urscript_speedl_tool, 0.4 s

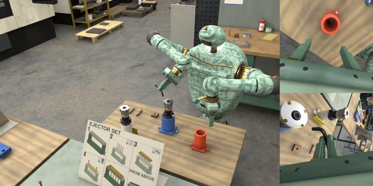R 74 767 1309, -70 65 -29, -60 -76 -25, 7. L 312 836 1083, -1 100 -2, 1 2 100, 74. Base. Camera 1035, -3 52 86, 100 6 0

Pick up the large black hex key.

speedl(in_tool([0.086, -0.010, -0.025, -0.37, 0.53, -0.41]), a=5) # right
rq_move(254) # right
speedl(in_tool([0.000, 0.000, 0.000, 0.00, 0.00, 0.00]), a=5) # left
rq_move(84) # left
set_base([0.000, 0.000, 0.000])
